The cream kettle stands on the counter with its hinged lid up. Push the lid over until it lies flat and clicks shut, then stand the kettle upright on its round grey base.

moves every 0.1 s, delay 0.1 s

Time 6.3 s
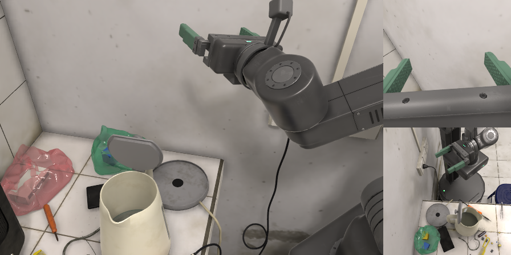C540 R513573402460507592590521538110e616527348

hold
R498503500496501501500
R494507502490503502495
R491510502485505503500
R490512502483505503492
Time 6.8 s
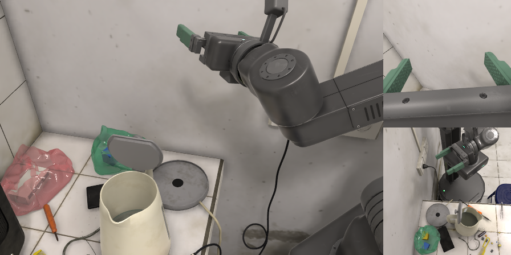C540 R511576403464518591591528531110e614527349

R490512502482505503500
R490512501482506503497
R490512501482506504500
R490512501482506504497
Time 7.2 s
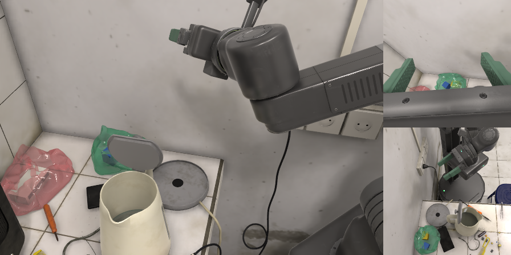C540 R507582404470541586591538514099e609526349

R490512501482506504500
R490512501482505503497
R490511500482505503500
R490511500482505504497
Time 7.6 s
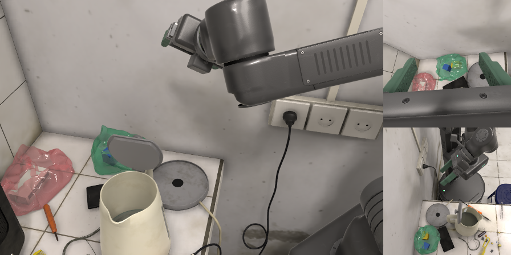C540 R502587405474562574590544495093e604526349

R490511500482506504500
R489511500482506503497
R489510500482505503500
R489510499482505504497
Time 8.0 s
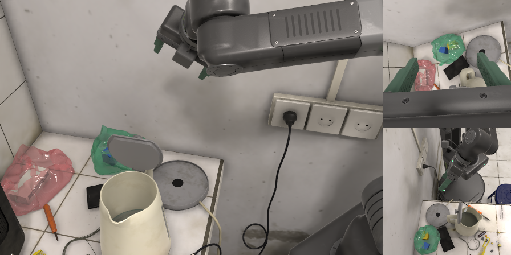C540 R497592405476579557586544475087e597526349

R490510499482506504500
R490510499483506503497
R490510499483505503500
R489509499482505504500
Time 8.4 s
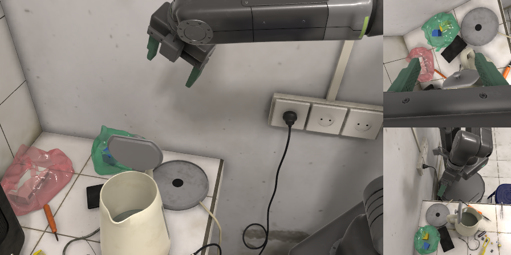C540 R493597404476590537581539457081e591526351

R489508499482506504500
R489509499482506503495
R489509499482505504500
R489508499482505504497
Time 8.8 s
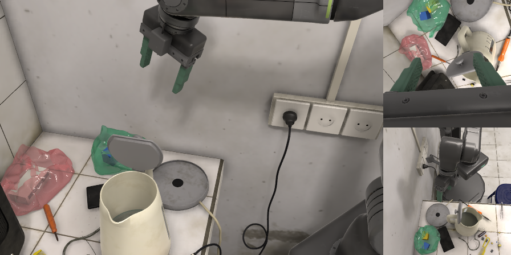C540 R487601404473596513575529441076e583527354

R489507498482506504500
R489508498482506503497
R489509498482505503500
R489510499482505504500
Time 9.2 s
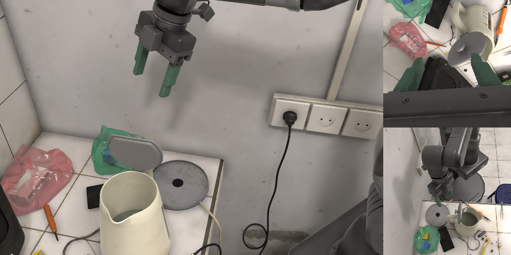C540 R482605404469594489568514428070e576529359

R490516498483505504500
R490524498485505503500
R493531497490504502500
R497535497495502501497
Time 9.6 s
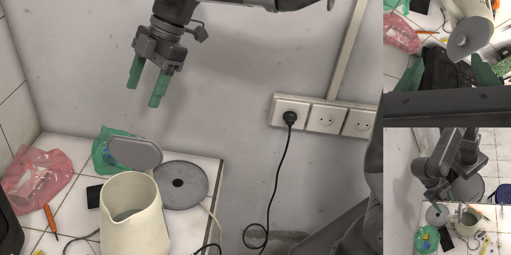C540 R478615403464589472563501422070e569531365

R500531497
R501523498
R501514498
hold
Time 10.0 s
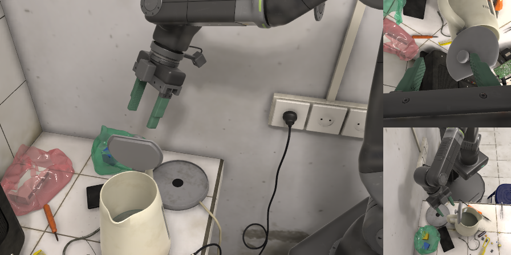C540 R477626402463588470562500422067e565533367

hold
hold
hold
hold
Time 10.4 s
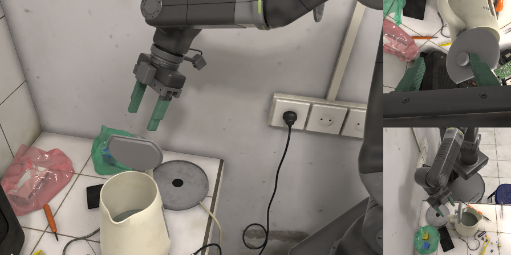C540 R477626402463588470562500422067e565533367

hold
R501499499
hold
hold
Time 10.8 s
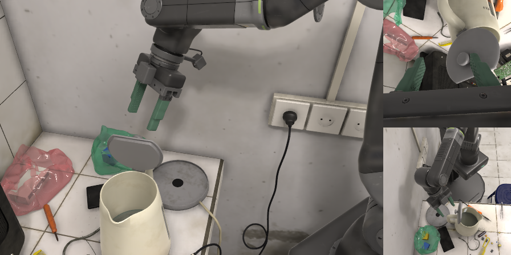C540 R478626402463588471562500422067e565533367

R500503490500498500500
R498507481500497500500
R496507475500496501500
R496506473500495500500
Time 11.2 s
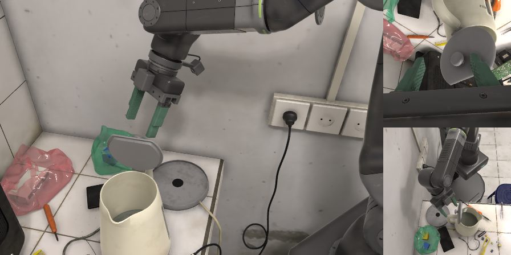C540 R477628396464588469565500424067e565533365

R495505472500494500500
R494505471500493500500
R495508471500492500500
R496512473500492500500
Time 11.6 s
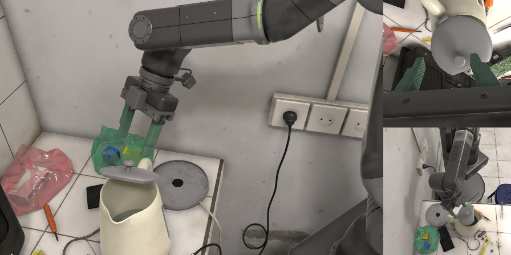C540 R474631384468588466573500432067e563533362

R496516476500493500500
R496519478500492501500
R497521482500492500500
R498520487500492500500
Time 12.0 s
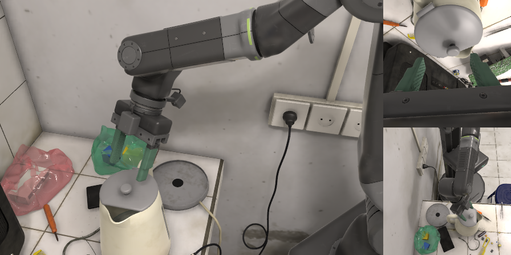C540 R472639374472588462580500441067e558535361

R499518490500492500500
R500515493500493500500
R500512496500495500500
R501507499500496501500
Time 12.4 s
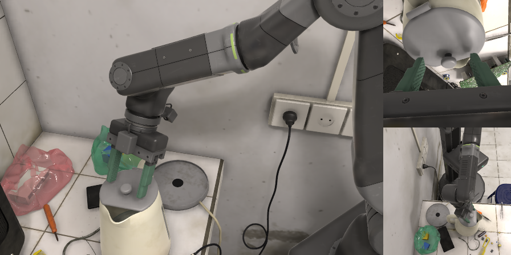C540 R472646371476588460586500449067e552537362

R503498505500495501500
R504490512500494500500
R505489521500493500500
R507493528500491500500
